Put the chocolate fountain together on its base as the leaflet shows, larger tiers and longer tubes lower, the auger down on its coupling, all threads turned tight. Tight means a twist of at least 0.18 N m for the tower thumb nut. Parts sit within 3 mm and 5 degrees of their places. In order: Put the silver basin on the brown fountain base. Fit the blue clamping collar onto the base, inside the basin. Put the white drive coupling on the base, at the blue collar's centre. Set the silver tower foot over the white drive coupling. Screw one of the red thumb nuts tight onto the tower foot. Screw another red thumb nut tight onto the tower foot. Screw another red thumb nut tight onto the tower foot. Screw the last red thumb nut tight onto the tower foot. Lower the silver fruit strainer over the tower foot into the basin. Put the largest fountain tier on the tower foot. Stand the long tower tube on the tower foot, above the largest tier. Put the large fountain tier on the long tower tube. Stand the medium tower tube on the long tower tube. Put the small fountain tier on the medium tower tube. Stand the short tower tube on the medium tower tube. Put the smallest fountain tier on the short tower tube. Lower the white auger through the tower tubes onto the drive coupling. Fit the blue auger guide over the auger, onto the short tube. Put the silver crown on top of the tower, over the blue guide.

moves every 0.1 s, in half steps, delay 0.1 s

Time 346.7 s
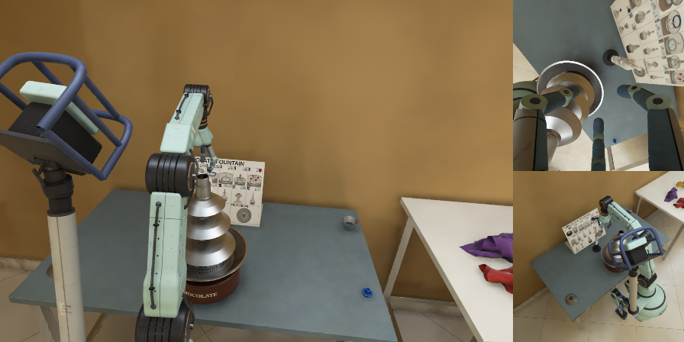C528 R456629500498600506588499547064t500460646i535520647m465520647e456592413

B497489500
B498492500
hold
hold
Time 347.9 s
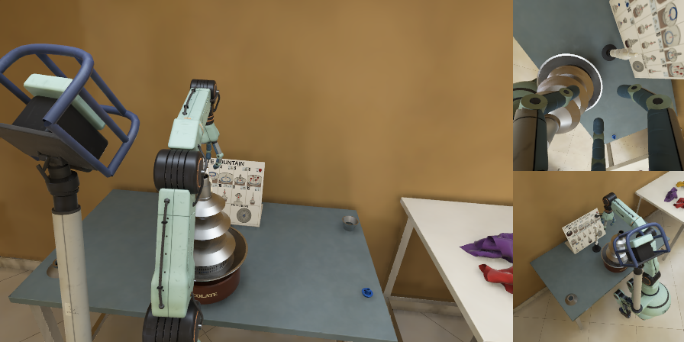C528 R460623499498600506588499547064t500460646i535520647m465520647e459587412

R500448500e500458503
R500450500e500456500
R500454500e500456500
R501456501e500458500
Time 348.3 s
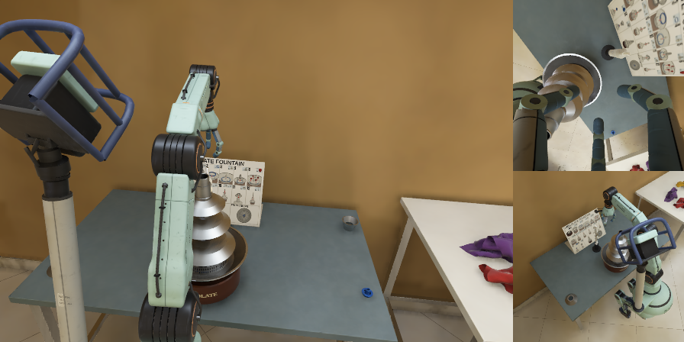C528 R460612498498600506588499547064t500460646i535520647m465520647e459578412

R501460501e500460500
R500456500e500458500
R499462501e500460500
R500460503e500460500
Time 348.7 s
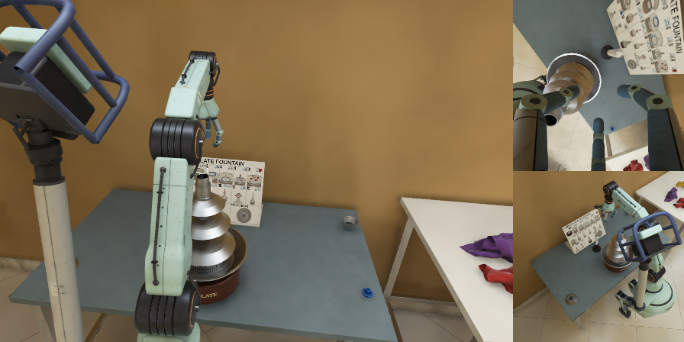C528 R460603498498600506588499547064t500460646i535520647m465520647e459569412

R500458503e500460500
R500454500e500460500
R500458500e500460500
R500458500e500458500
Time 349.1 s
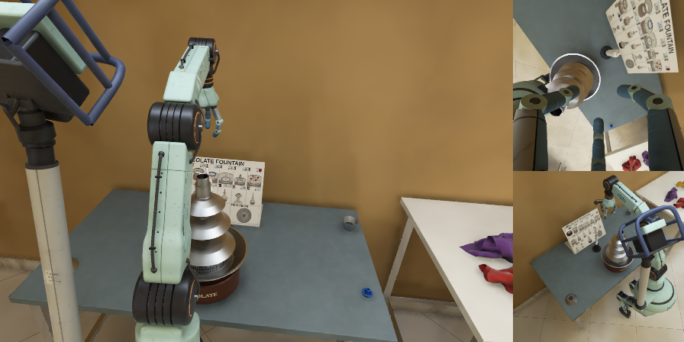C528 R460594499498600506588499547064t500460646i535520647m465520647e459560413

R500458503e500458500
R500458503e500456500
R500454500e500454497
R500456500e500452497
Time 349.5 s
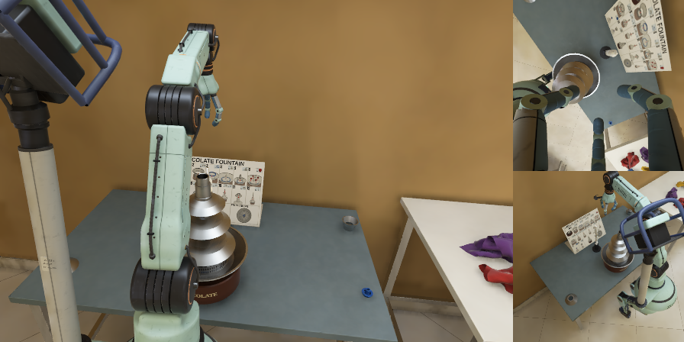C528 R460584499498600506588499547064t500460646i535520647m465520647e459551413

R500454500e500452497
R500456500e500448497
R500456500e500446494
R501458501e500444494
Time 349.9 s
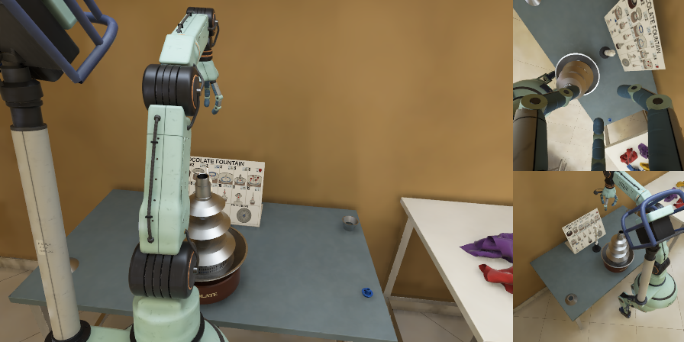C528 R460574499498600506588499547064t500460646i535520647m465520647e459540413

R501464501e500444492
R499472501e500442489
R499482501e500458492
R500492500e500480494
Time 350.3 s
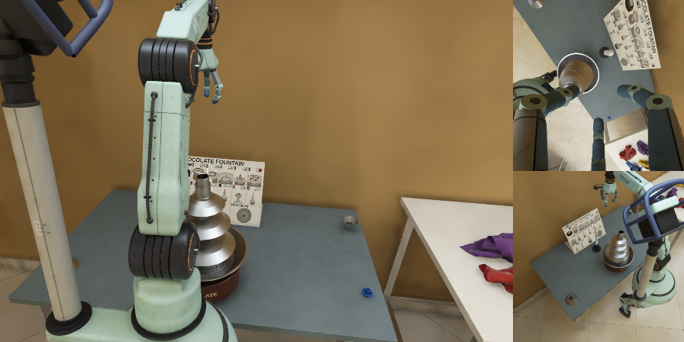C528 R460566499498600506588499547064t500460646i535520647m465520647e459528411

R500500497
hold
hold
hold
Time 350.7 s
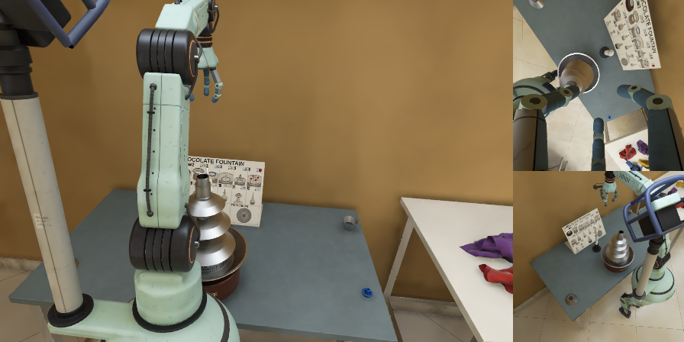C528 R460566499498600506588499547064t500460646i535520647m465520647e459525411

hold
R491508497
R480520495500498500500
R463536492500496500500
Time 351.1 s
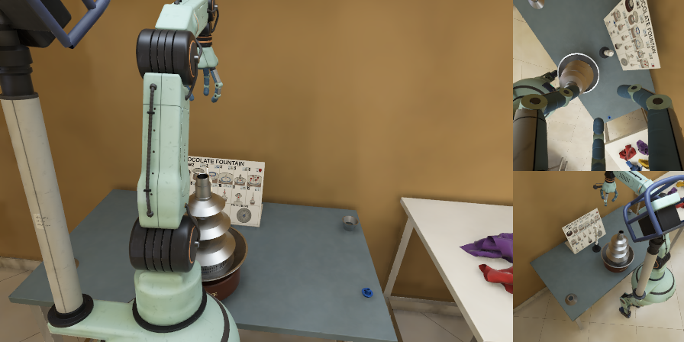C528 R460566499498600506588499547064t500460646i535520647m465520647e459525411

R449554489500496500500
R436568488500494500500
R429572487500494500500
R426576484500494500500
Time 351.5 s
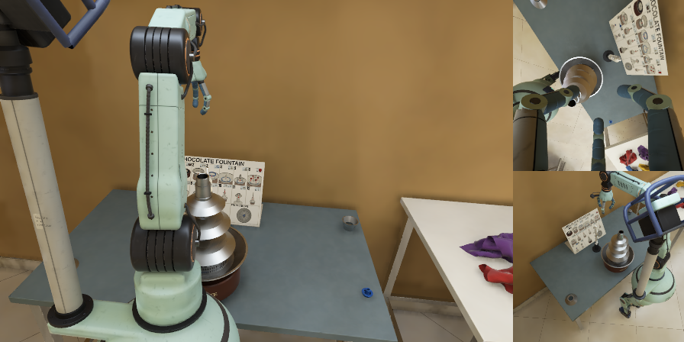C528 R449578497499600506587498550064t500460646i535520647m465520647e457524407

R428576485500494500500
R428576485499494501500
R429574487499494501500
R428576485500494500500
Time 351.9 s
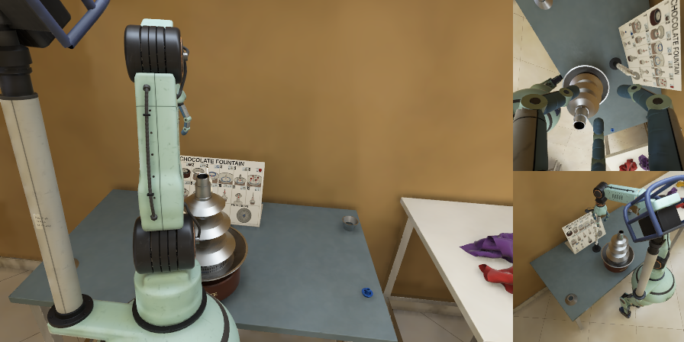C528 R433595493499600505584498554064t500460646i535520647m465520647e454523406

R428576485500494500500
R428576485499494501500
R428576485499494501500
R428576485499494501500
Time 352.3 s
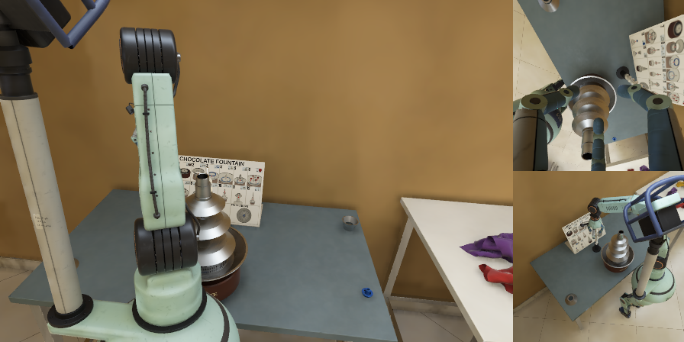C528 R416613490500600504582498558064t500460646i535520647m465520647e448526411

R426578484500494503500
R428576485501494501500
R428576485500494500500
R426576487499494501500
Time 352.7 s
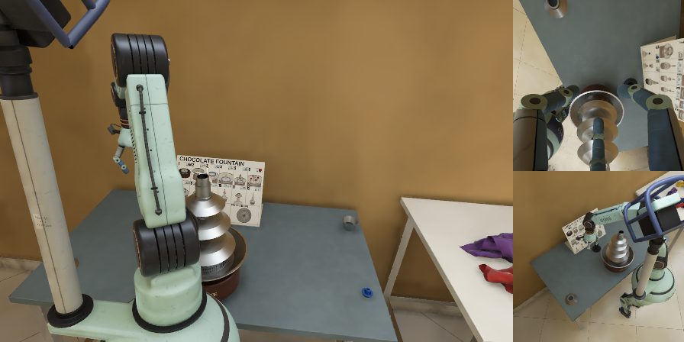C528 R402628486499600504579498561064t500460646i535520647m465520647e442528416

R426578487499492501500
R428578485
R428576485500494500500
R428576485500494500500
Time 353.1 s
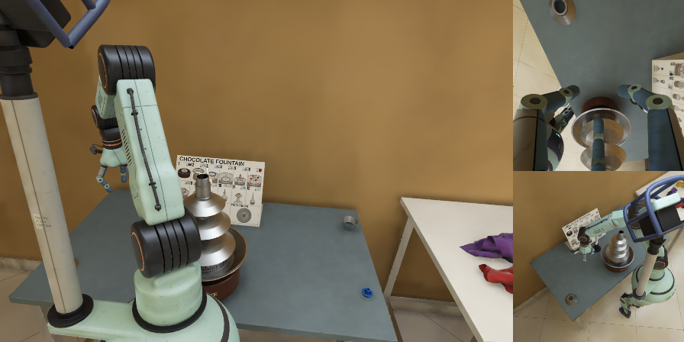C528 R386645483500600502577499564064t500460646i535520647m465520647e431535424

R428576485500494503500
R428578485500494503500
R428578485499494501500
R428576485500494500500
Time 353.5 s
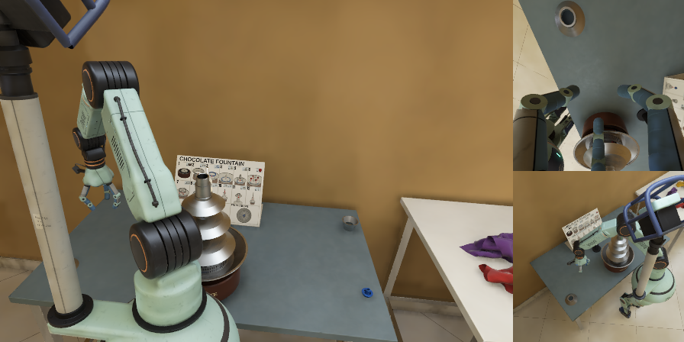C528 R370662480500600502574499568064t500460646i535520647m465520647e418545430

R426576487501494501500
R428576485499494501500
R428576485499494501500
R429576487500494503500
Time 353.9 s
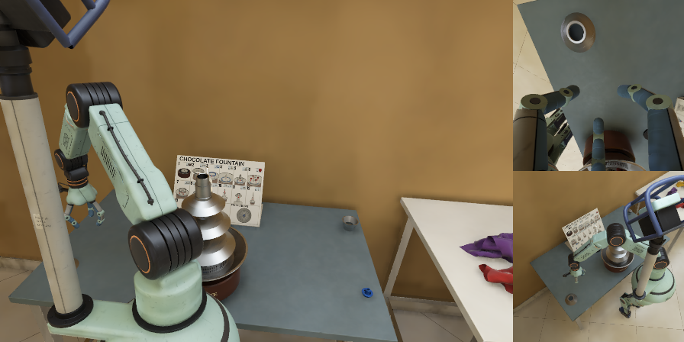C528 R354679476500600501570499571064t500460646i535520647m465520647e405559434

R428578485501494501500
R428576485500494500500
R428578485499492501500
R433570488500494503500
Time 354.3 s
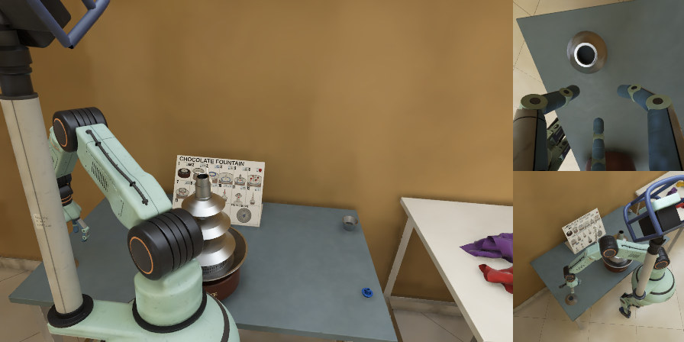C528 R339696473501600500567499574064t500460646i535520647m465520647e392576435

R443560490501496501500
R459544494501496501500
R473528496
R487512499
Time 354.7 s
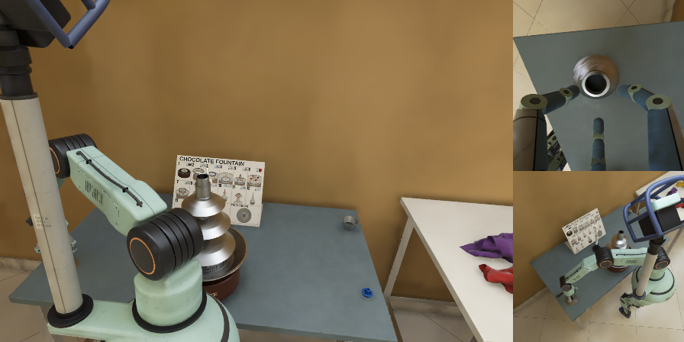C528 R326709471501600500564499577064t500460646i535520647m465520647e384593434

hold
hold
hold
R500508500
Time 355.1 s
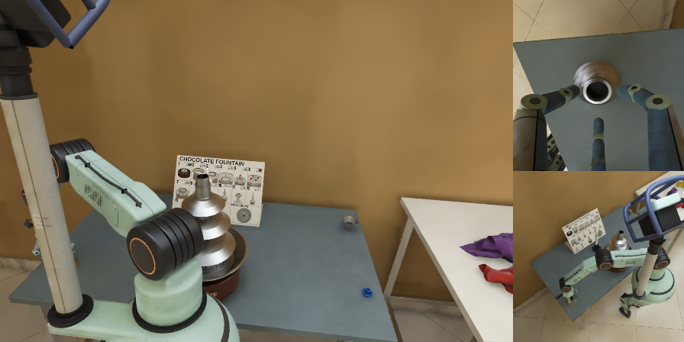C528 R325711470500600500564500577064t500460646i535520647m465520647e383595434

R500518500
R499532499
R499540499499500501500t500504501i495497500m504497500
R499536499
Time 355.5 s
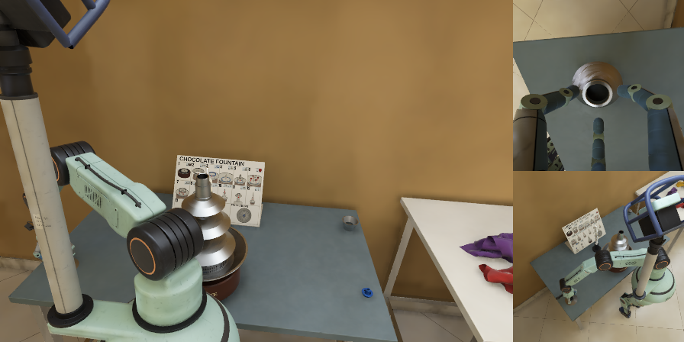C528 R325715470500600500564500577064t500460646i535520647m465520647e383598434

R500524500500500500500t500505500i495497500m504497500
Rt500506500i495497500m505498500
R501504499t500506500i495497500m505498500
Rt500501499i498499499m502499499
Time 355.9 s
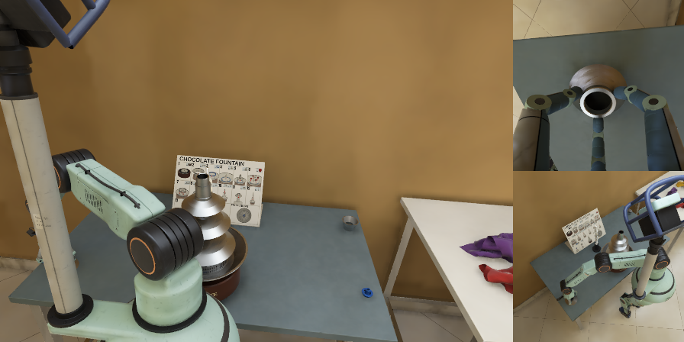C528 R325720470500600500564500577054t500465647i530517647m469517647e382603434

Rt500511496i485492494m514492495
Rt500521492i473485487m526485488
Rt500528488i466481480m534481481
Rm533481482
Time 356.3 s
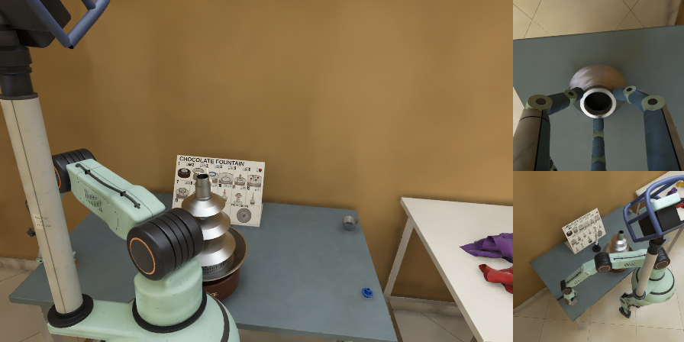C528 R325720470500600500564500577049t500468646i528516646m471516646e382603434

Ri467481481
R500498500
R500486500t500525489
R504472501
R518452501
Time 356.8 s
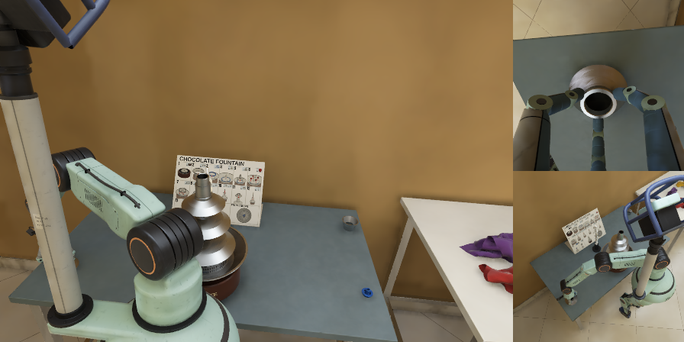C528 R325718470500600500564500577049t500468646i527516646m471516646e382602434

R537432502
R555420503
R568420505
R574420505
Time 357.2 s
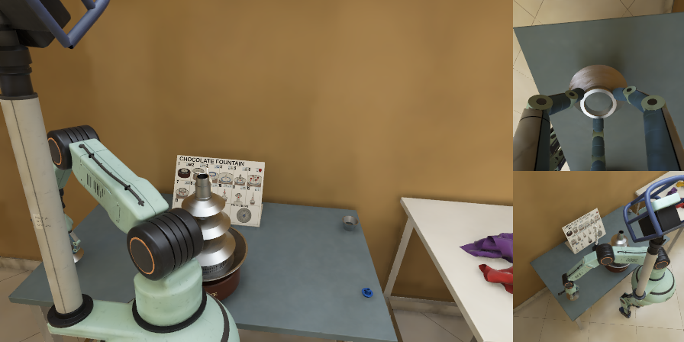C528 R334704471499600500564500577049t500468646i527516646m471516646e387586435

R572422503
R572420503
R574420505
R574422505
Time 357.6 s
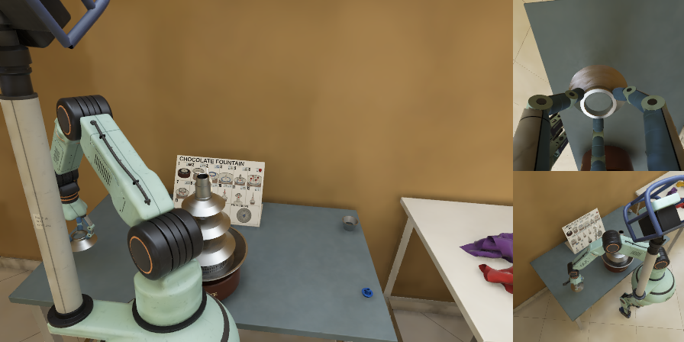C528 R349687471499600500564500577049t500468646i527516646m471516646e399565434

R574420505m534482481
R574420502
R572422500
R572424500
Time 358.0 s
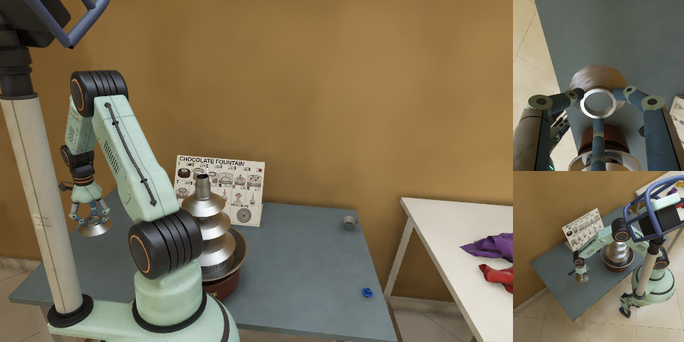C528 R366670472499600500564500577049t500468646i528516646m471517646e412549430

R574422499
R575422498
R575422498
R576422496
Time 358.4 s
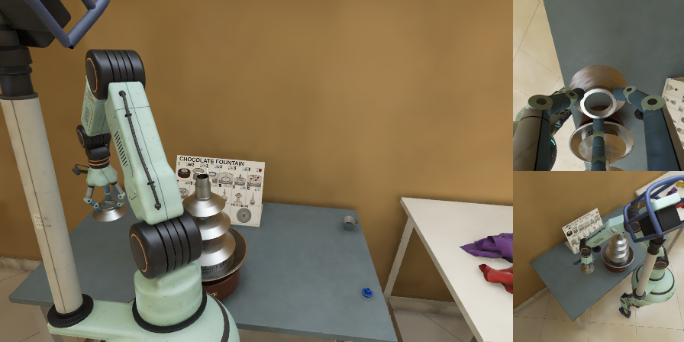C528 R382653472499600500564501577049t500468646i528516646m471517646e426537423

R576422493
R575424492
R575422492
R576424490
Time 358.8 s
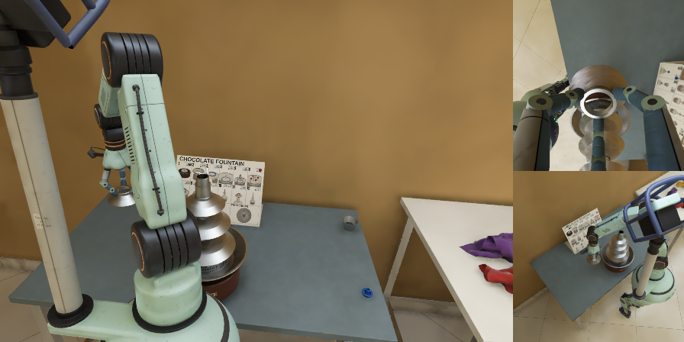C528 R400634470499600500564501577049t500468646i528516646m471517646e443526409

R579426490
R578428489
R578428489
R582430487
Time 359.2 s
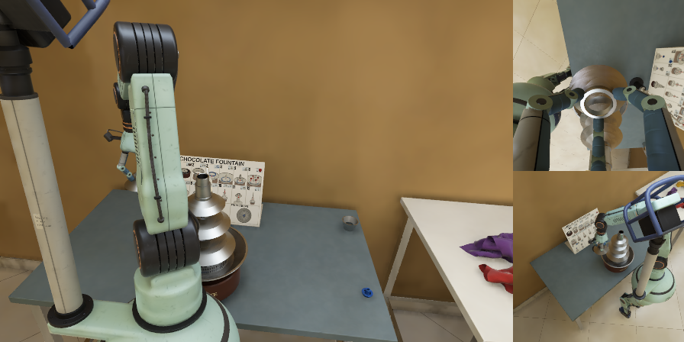C528 R415620468499600500564501577049t500468646i528516646m471517646e452522400

R583434486
R587436485i466482481
R589442486
R595450489
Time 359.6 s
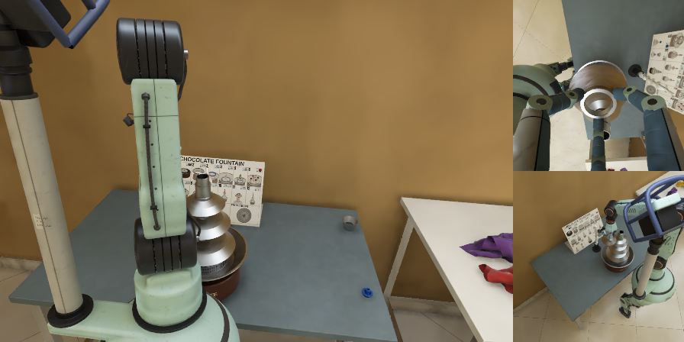C528 R433607465498600500564501577049t500468646i528516646m471517646e458520386

R600462491
R602484496
R595510497499500496500
R568542499
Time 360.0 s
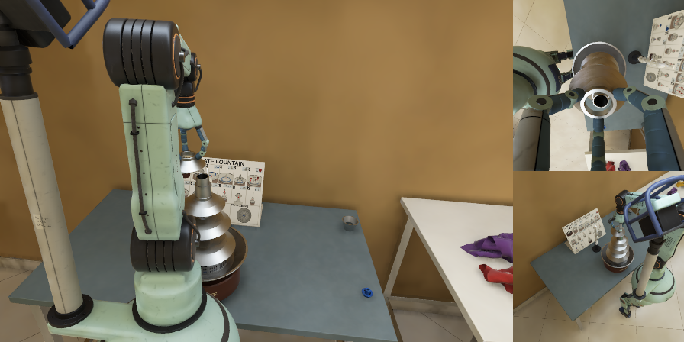C528 R454601463498600500564501577049t500469646i527516646m471517646e459519378

R538566501
R514558503
R504538501
R500516500
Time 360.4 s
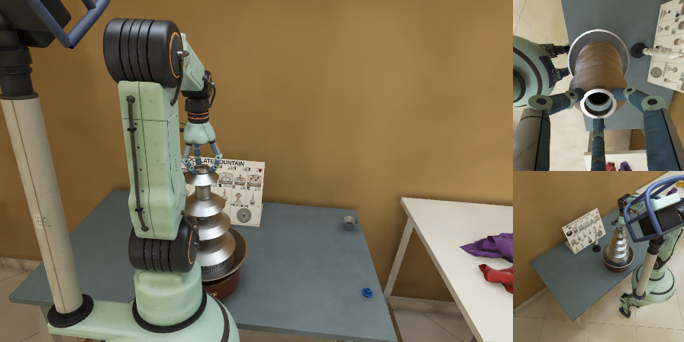C528 R462613463500600499564501577049t500469646i527516646m471517646e458519382

hold
R500500500
hold
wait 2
R503500500
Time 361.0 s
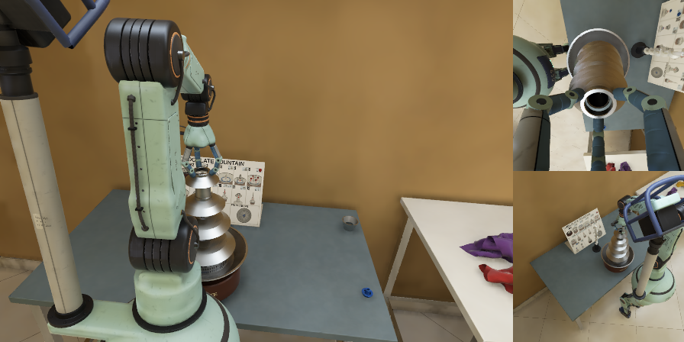C528 R462614463500600500564500577049t500469646i527516646m471517646e458519382

R506504500501500501500
R506506500
R503508500
R501510499
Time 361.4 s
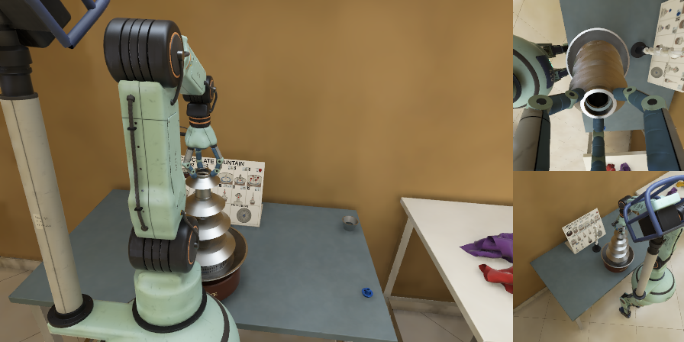C528 R463615463499600500564500577049t500469646i527516646m471517646e458519382

R499510499
R499510499
R500512500
R501512501
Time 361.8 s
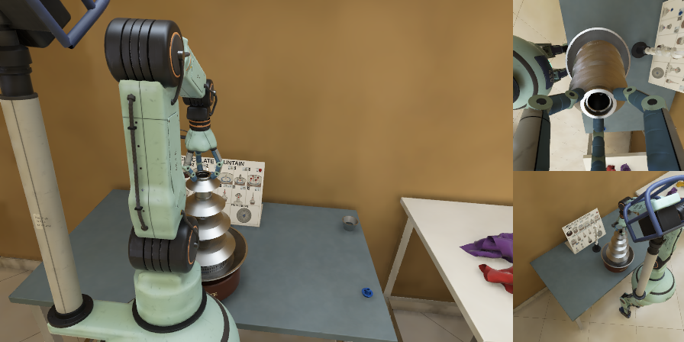C528 R463617463499600500564500577049t500469646i527516646m471517646e458520383

R500510500
R500510500
R500510500
R500510500
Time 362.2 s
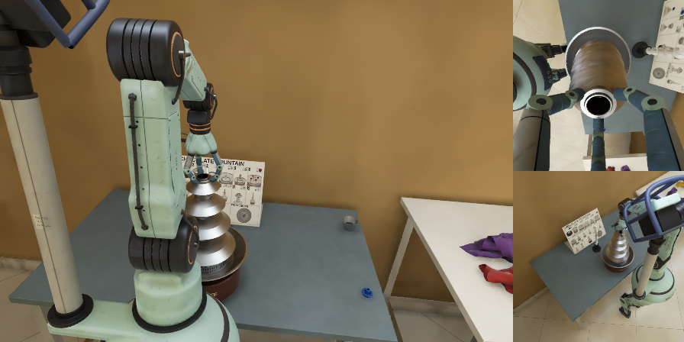C528 R463620463499600500564500577049t500469646i527516646m471517646e458520384

R500510500
R500510500
R500510500
R500510500
